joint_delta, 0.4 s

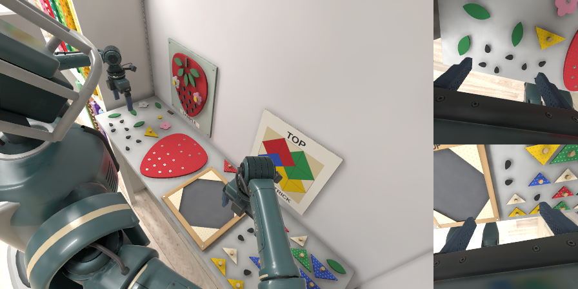R joints 94 71 -87 123 -85 95 -132, 369 -288 169, 1 0 -100, 8 -100 0, 110. L joints 42 88 -39 109 93 -93 24, 360 443 138, -2 -5 -100, 6 -100 5, 110. Torso joints 383. Base. Camera 79 -434 742, 52 49 -70, 75 -66 9

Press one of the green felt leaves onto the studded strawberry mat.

R501500500500501501501500 L693374275521413505609500 B500500500
